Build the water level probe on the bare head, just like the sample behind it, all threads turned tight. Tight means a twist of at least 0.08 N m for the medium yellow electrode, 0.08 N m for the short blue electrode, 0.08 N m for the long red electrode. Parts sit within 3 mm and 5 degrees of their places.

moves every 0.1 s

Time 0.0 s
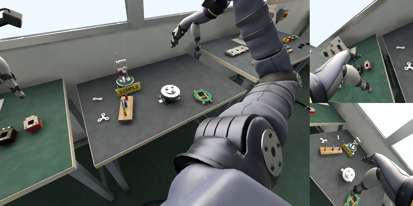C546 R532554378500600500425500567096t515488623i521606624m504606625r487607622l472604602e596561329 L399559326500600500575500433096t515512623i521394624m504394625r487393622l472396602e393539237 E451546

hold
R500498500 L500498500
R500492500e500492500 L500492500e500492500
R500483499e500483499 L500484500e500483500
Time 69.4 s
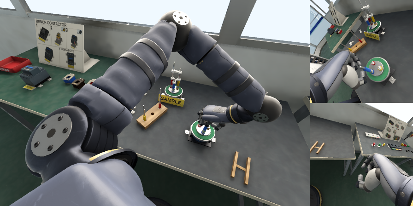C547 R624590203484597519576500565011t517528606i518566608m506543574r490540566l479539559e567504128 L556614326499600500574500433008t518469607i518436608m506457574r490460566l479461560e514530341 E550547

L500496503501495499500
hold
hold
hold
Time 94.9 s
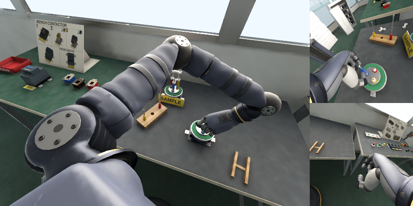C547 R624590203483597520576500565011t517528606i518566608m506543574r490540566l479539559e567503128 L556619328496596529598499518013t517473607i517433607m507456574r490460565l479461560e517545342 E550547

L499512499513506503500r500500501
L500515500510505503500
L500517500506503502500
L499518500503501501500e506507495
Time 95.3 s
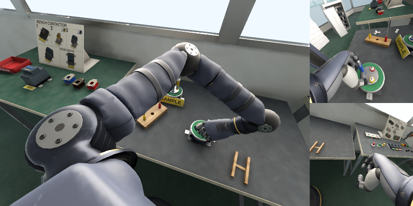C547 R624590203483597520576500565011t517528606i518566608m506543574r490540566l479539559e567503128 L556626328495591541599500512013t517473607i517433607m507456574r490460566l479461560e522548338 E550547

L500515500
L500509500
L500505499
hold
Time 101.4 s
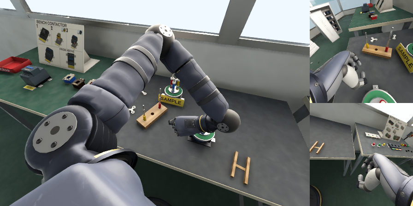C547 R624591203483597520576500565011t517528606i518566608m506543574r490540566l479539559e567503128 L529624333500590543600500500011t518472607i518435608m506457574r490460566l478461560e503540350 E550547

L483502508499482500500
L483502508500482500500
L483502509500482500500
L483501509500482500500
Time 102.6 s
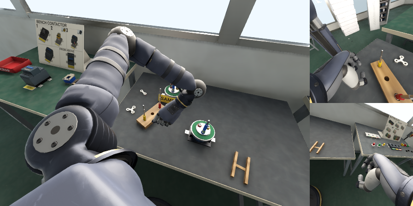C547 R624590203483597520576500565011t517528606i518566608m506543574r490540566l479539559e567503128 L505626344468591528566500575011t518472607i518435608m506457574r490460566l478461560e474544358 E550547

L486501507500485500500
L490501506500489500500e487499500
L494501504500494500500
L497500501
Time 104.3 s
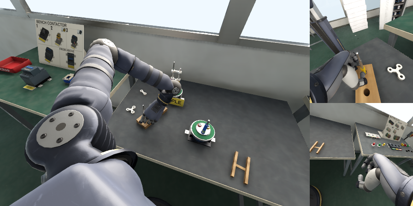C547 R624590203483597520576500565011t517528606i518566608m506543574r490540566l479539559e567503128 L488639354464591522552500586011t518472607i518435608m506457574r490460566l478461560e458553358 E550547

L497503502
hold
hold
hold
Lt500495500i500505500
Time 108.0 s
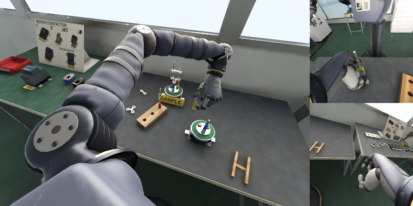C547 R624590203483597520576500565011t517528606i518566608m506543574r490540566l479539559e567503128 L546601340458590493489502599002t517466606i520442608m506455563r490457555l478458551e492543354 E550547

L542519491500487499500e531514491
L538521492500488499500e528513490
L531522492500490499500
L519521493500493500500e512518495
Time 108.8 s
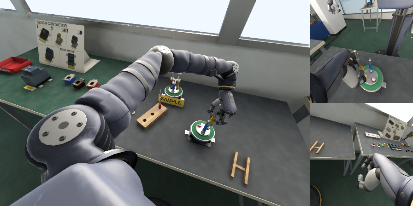C547 R624591203483597519576500565011t517528606i518566608m506543574r490540566l479539559e568504128 L564617334461590483467503595003t518466606i518442608m506455563r490457555l478458551e505555349 E550547

L499502499t502493497i502508496
hold
Li501508495
hold
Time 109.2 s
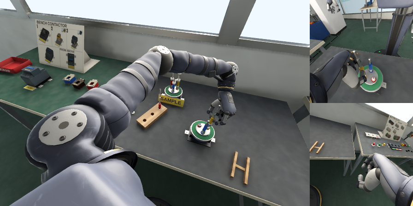C547 R624591203483597520576500565011t517528606i518566608m506543574r490540566l479539559e568503128 L564618333461591484468503595003t519467607i519442608m506455563r490457555l478458551e505555350 E550547

L500500500
L500501500
L500502500
L501503501
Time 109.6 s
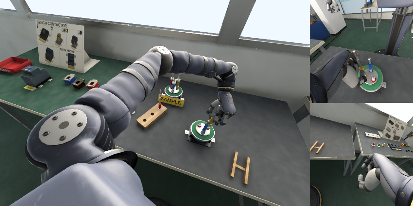C547 R624591203483597520576500565011t517528606i518566608m506543574r490540566l479539559e567503128 L564619333461591484468503595003t519467607i518442608m506455563r490457555l478458551e505556350 E550547

L501503501t501491496
L500502500
L500502500i502509495
L500503501t501491495
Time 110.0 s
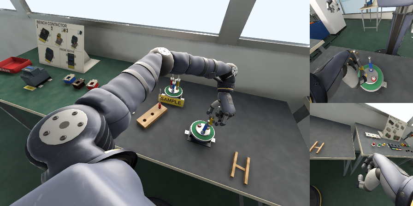C547 R624591203483597520576500565011t517528606i518566608m506543574r490540566l479539559e567503128 L564620334461591484468503595003t519467607i518442608m506455563r490457555l478458551e505557349 E550547

L500503500t501490495i502510494
L500503500
L499503500
L499502500t500489495
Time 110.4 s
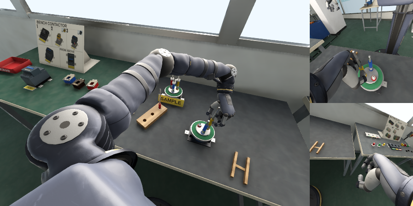C547 R624591203483597520576500565011t517528606i518566608m506543574r490540566l479539559e567503128 L564621334461591484468503595003t519467607i518442608m506455563r490457555l478458551e506558349 E550547

L500501500i502511493
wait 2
Lt500494497i501506497
Lt501500500i500501500
Lt500502500i500498500
Lt500503501i500497500
Lt500504501i500496500
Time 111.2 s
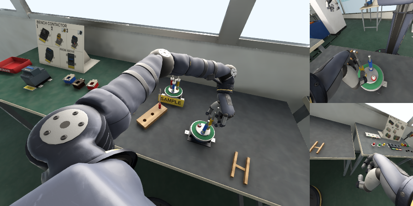C547 R624591203483597520576500565011t517528606i518566608m506543574r490540566l479539559e568503128 L564622334461591484468503595007t519469607i518440608m506455563r490457555l478458551e506558349 E550547

Lt499505501i499494500m500501503r500501502l500501501
Lt499502499m500501506r500504504l501503503
Lr500501505l500501504
Lm500500506r500501503l500501503
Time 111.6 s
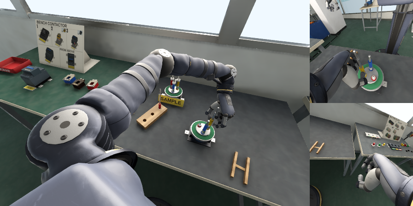C547 R624591203483597520576500565011t517528606i518566608m506543574r490540566l479539559e568503128 L564622334461591484468503595012t518472607i517435608m506456568r490459560l478460554e506558349 E550547

Lm500500506r500500506l501500506
L500497500r500501505
L499492500
L499485500500500499500m500500501r500500502l500500501
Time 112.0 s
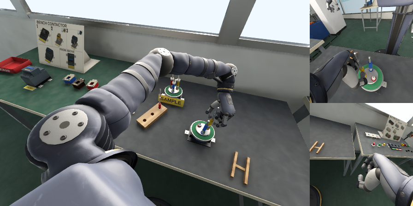C547 R624591203483597520576500565011t517528606i518566608m506543574r490540566l479539559e567503128 L564620334461591484468503595012t518472607i517434608m506456573r490460565l479461559e505557349 E550547

L500479500501500497500m500500501
L500477500503500494500
Re499500500 L499478500504499490500e480481509
L499480500505499487500
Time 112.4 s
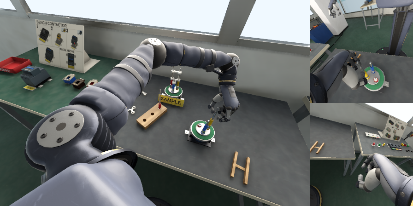C547 R624591203483597520576500565011t517528606i518566608m506543574r490540566l479539559e567503128 L564609334472595488467502594011t518472607i517434608m506456574r490460566l479461559e499550352 E550547

L498483500506500486500
L498485499506500485500
L499485499506500485500
L499487500505500488500
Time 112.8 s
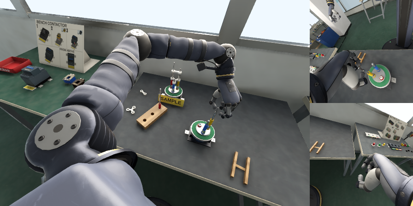C547 R624591203483597520576500565011t517528606i518566608m506543574r490540566l479539559e567503128 L565603334494600497468501595011t518472607i517434608m506456574r490460566l479461559e487545356 E550547

L500491500504499492500
L500496501503488495500e481492502
L500499502501467498500e469491503
L499499502500455500500
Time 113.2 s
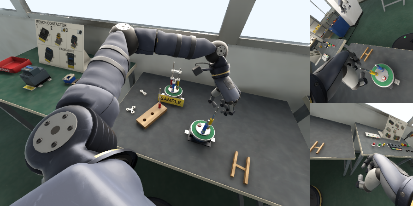C547 R624590203483597520576500565011t517528606i518566608m506543574r490540566l479539559e567503128 L565601335499600501439499579011t518472607i517434608m506456574r490460566l479461559e477542357 E550547

L498499501499455500500e470483499
L499500500500458499500
L500499500500464499500e486473494
L500499500500469499500
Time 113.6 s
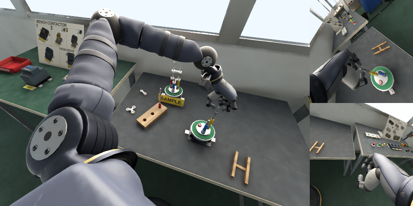C547 R624590203483597520576500565011t517528606i518566608m506543574r490540566l479539559e567503128 L565601335500600500405500531011t518472607i517434608m506456574r490460566l479461559e467532356 E550547

L500500500500471500500
L499501500499471501500e501488497
L498500500500470501500e499505502
L499500501500469500500e502515504
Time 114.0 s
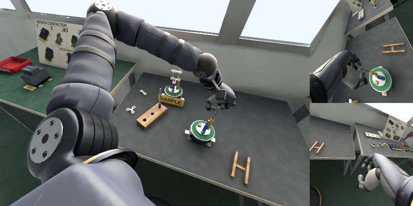C547 R624590203483597520576500565011t517528606i518566608m506543574r490540566l479539559e567503128 L564601335499600500401499487011t518472607i517434608m506456574r490460566l479461559e467528355 E550547

L500500501500467499500e507520505
L500500501500459500500e519516504
L499500500500451500500
L499499499501449500500
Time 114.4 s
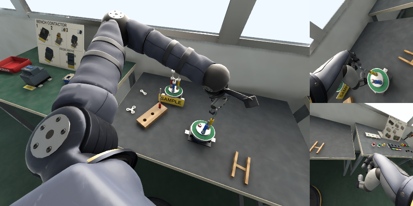C547 R624590203484597519576500565011t517528606i518566608m506543574r490540566l479539559e567503128 L564601335500600499430500429011t518472607i517434608m506456574r490460566l479461559e474533356 E550547

L500499499501449500500e549492491
L500501498500449501500e552489486
L499501498500449501500e549491484
L499500499500448501500
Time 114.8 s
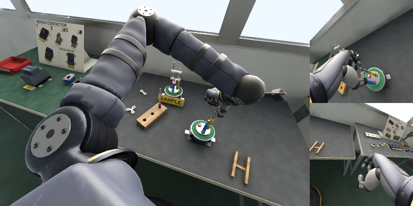C547 R624590203483597520576500565011t517528606i518566608m506543574r490540566l479539559e567503128 L563601335501600500500500400011t518472607i517434608m506456574r490460566l479461559e495530351 E550547

L499500498500448501500e541495481
L499501497499449502500e537483476
L500499498499449501500e532478474
L501499498500449501500e526486478
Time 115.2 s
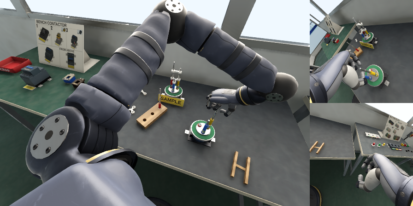C547 R624590203484597520576500565011t517528606i518566608m506543574r490540566l479539559e567503128 L563601334501600500571500429011t518472607i517434608m506456574r490460566l479461559e510525342 E550547

L501499498500455501500e520491482
L500500499499475500500
hold
hold
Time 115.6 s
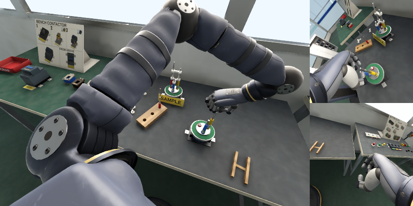C547 R624590203483597520576500565011t517528606i518566608m506543574r490540566l479539559e567503128 L563601333500600500590500455011t518472607i517434608m506456574r490460566l479461559e515523337 E550547

L500500500500500500500
hold
hold
Lt500495500i501506500
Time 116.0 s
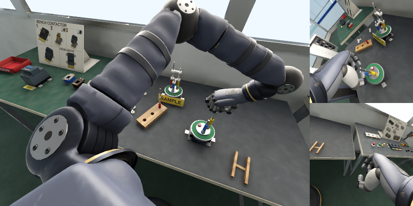C547 R624590203483597520576500565011t517528606i518566608m506543574r490540566l479539559e567503128 L563601334500600500590500456011t518472606i517434608m506456574r490460566l479461559e515523337 E550547

hold
Li501506500
Li501506500
Li500506500
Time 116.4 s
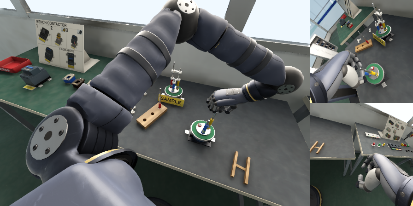C547 R624590203483597520576500565011t517528606i518566608m506543574r490540566l479539559e567503128 L563601334500600500590500456002t518467607i519443609m506456574r490460566l479461559e515523337 E550547

Lt499498500i500506500
Lt500497500i501506499
Lt500496500i500501499
Lt500496500
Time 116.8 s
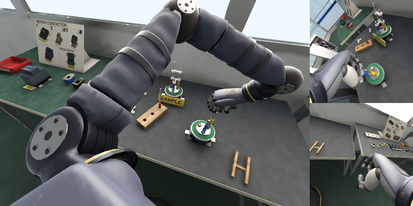C547 R624590203483597520576500565011t517528606i518566608m506543574r490540566l479539559e567503128 L563601334500600500590500456000t518464607i519446609m506456574r490460566l479461559e515523337 E550547

Lt500497498i501505497
Lt501492494i502512493m500500497r500500497l500500498
Lt502486490i504517489
L500499501500507500500m500500497r500500497l501500497
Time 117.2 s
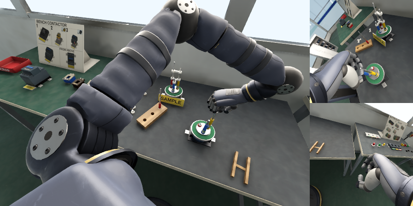C547 R624590203483597520576500565011t517528606i518566608m506543574r490540566l479539559e567503128 L563601334500600500589500454000t517463606i520447608m506456571r490460563l478461557e515523337 E550547

L500499501500527500500t502485491i502517488m500500497r500500497e493489500
L500499501500545500500i504516489m500500497l501499498
L500499502500553499500m500500497r500500497l500500498
L501500502500554499500i504517488m500500497r500500497l500500498e472486510
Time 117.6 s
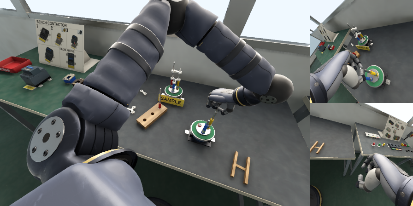C547 R624590203483597520576500565011t517528606i518566608m506543574r490540566l479539559e567503128 L563601334500600500541500409000t518463606i519447608m506456568r490460560l479460555e509518339 E550547

L501500502500554500500m500500497l500500498
L501500501500554500500m500500497r500499497l500499498
L501500501500553500500m500500497l500499498e454509523
L501500501500553500500
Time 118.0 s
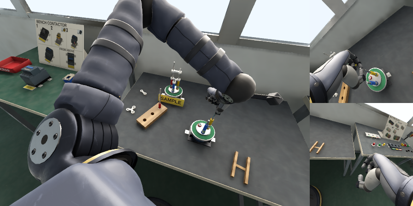C547 R624590203483597520576500565011t517528606i518566608m506543574r490540566l479539559e567503128 L563601335500600500461500408000t518463606i519447608m507456564r490459557l479459552e492517347 E550547

L501500500500553500500e447523522
L501500500500551500500m500499499r499499499l500499499
L501500500499547500500
L501500499499543500500
